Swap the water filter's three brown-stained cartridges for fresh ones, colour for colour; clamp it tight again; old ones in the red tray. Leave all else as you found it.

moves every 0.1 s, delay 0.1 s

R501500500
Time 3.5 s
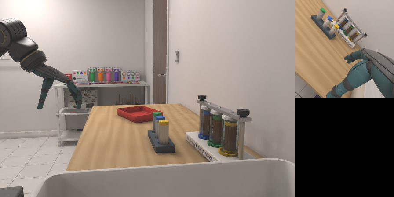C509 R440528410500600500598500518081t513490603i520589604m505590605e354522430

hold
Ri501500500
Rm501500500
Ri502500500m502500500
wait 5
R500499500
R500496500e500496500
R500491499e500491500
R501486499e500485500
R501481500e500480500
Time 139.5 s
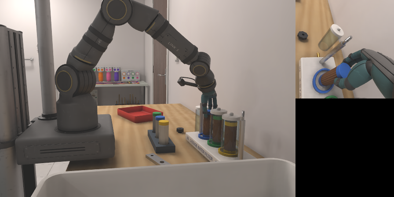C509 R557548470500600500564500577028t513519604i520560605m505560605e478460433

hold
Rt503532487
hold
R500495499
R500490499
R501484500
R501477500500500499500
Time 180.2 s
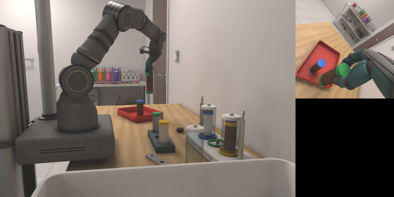C509 R502519560500600500475500597028t514519605i521559605m506560605e476462466

R459509549500484500500
R462510544501486500500
R469511536501488500500
R480512523501492500500
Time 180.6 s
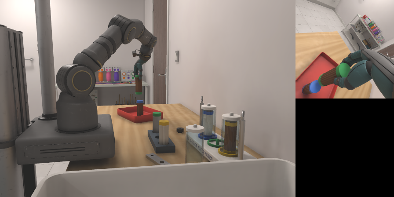C509 R487522578500600499457501590028t514519605i521559605m506560605e477471481

R490513511
R497509503501498500500
R499504500
hold
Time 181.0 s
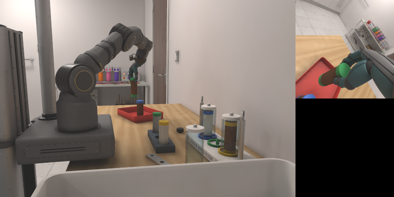C509 R482526584500600500450500587028t514519605i521559605m506560605e476476487

hold
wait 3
R501499498
hold
hold
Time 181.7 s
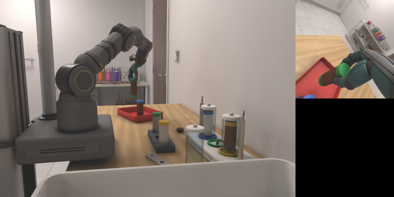C509 R482527584500600500450500586028t514519605i521559605m506560605e476477487

hold
R495500501
R490504504
R488516505
R491529504
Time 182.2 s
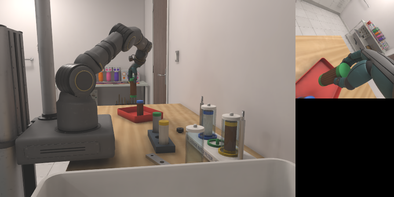C509 R480527585500600500450500586028t514519605i521559605m506560605e476476488

R495545502
R498554500
R500555499
R500547499
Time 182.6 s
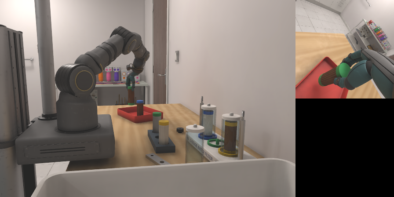C509 R478541586500600500450500586028t514519605i521559605m506560605e477480489

R500534499
R500521499
R500511499
hold
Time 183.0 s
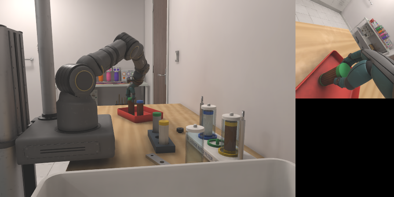C509 R478555586500600500450500586028t514519605i521559605m506560605e479485491

hold
hold
R501499499t501518495i498490497m499491497
R501498499500499501500t500501500i500499500m500499500
Rt500499500i500501500m500501500
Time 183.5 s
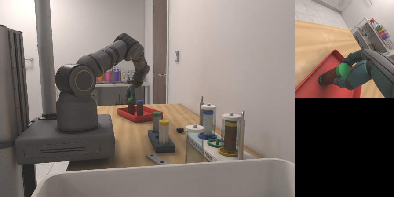C509 R478556586500600500450500586029t513518605i521560605m506560605e479485491

R500497499t500499500i500502500m500502500
R500492499t500499500i500502500m500502500
R500484499t500498500i500503500m500503500
R502472496t500492499i500508500m500508500
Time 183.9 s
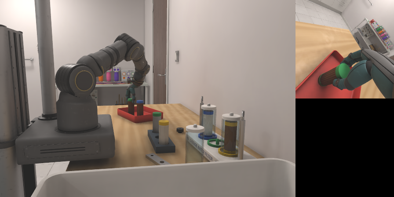C509 R478554586500600500449500586034t513515605i521562605m506562605e479485491

R504464492t500488499i499512500m500513500
R508468478500499500500t500488500i499512500m500512500
R513478464500498500500t500493500i499507500m500507500
R519489449500497500500
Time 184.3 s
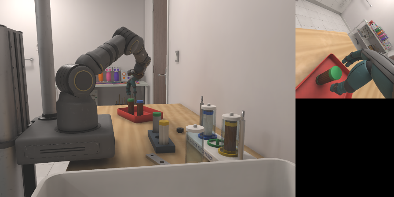C509 R479544582500600500448500586059t513504604i520575606m506575605e479480488

R523495441500497500500m499500500
R523498436499496500500
R524499434499496500500
R524500434499496500500
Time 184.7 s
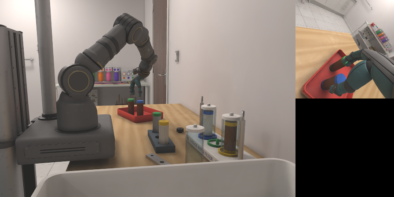C509 R487542562500600501445500584061t513502604i520576606m505576605e483470472

R524500434500497500500
R524500434500497501500
R525499434499496501500
R525499434499496501500
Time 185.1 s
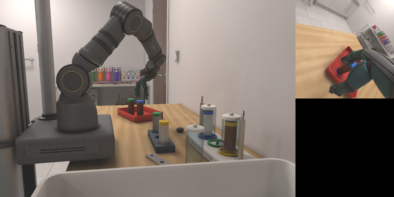C509 R495542539500600501442500582061t513502604i520576606m505576605e483464456

R525500435499496500500
R524500435500496500500
R524500435
R523499438500497500500
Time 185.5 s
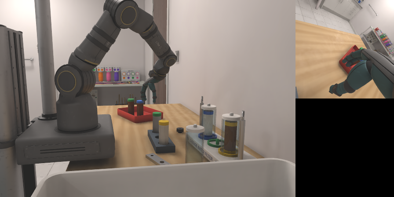C509 R503542516500600501438500579061t513502604i520576606m505576605e480460443

R521499443499497500500
R517499457
R512500470499498501500
R507500484
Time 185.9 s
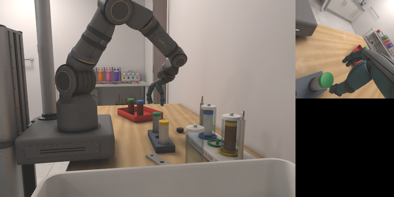C509 R510542498500600500436500577061t513502604i520576606m505576605e476459435

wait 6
R500500500
hold
hold
R500506500t499506500i500496500m500495500
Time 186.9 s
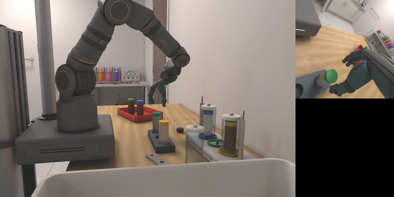C509 R511542495500600500436500577061t513502604i520576606m505576605e476459434

R500513500
R499525500t500506500i500496500m500495500
R499533501t500501500i500501500m500499500
R499532501t500509500i500496500m500496500
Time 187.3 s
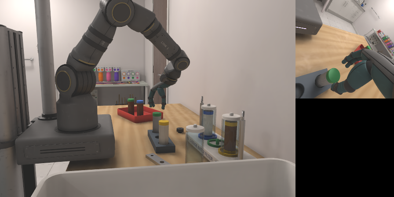C509 R510546496500600500436500577052t513508604i520573606m505571605e478461433

R499524500t500501500i500498500m500499500
R499513499t500506500i500498500m500497500
Rt500497500i500499500m500501500
R500501500m500501500
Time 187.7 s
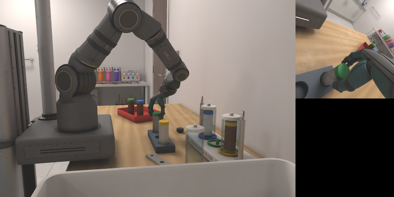C509 R510556496500600500436500576044t513513604i520570606m505569605e483465433

hold
hold
Rt500503500i500498500m500497500
Rt500509500i500492500m500491500
Rt500512500i500488500m500488500
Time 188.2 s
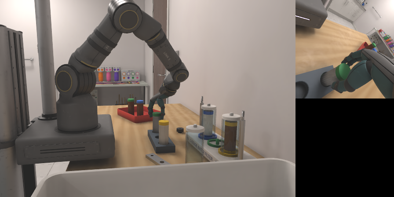C509 R510556496500600500436500576045t513511604i520568606m505568605e483465433

Rt500511500i500488500m500488500
Rt500505500i500491500
Rt501509498i499496499m500497499
Rt502521494i499493497m500494496
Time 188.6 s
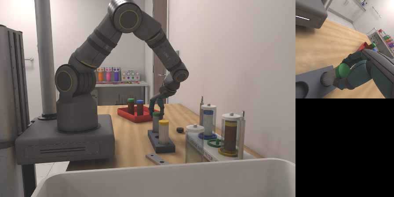C509 R510556496500600500436500576031t512516605i521559606m505558606e483465433

Rt503529490i498489496m500491495
Rt503526491m500489495
Rt502527491i498484496m500486495
R501498499t502526491
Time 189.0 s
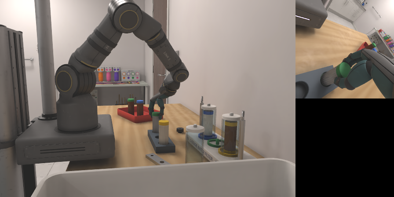C509 R510556496500600500436500576029t513519604i520561605m505560605e483465433

R501493499
R501485499
R501471498500501500500
R503462495500503500500
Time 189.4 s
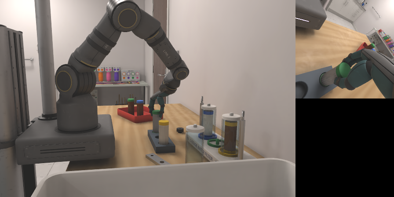C509 R510553496500600500436500576028t513519604i521560605m506560605e482464433

R507464486500508500500
R512474477500514500500
R516485469500519500500
R519492465500521500500
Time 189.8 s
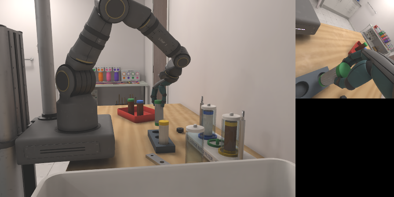C509 R513542491500600500445500583028t513519604i521560605m506560605e474458432

R521495463500523500500
R521496463500523500500
R522496464500523500500
R524496466500523500500
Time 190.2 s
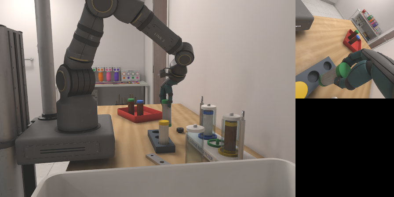C509 R520540478500600500469500595028t513519604i521560605m506560605e467455430

R526496468500524500500
R528496470500524500500
R530496472500524500500
R532496474500523500500
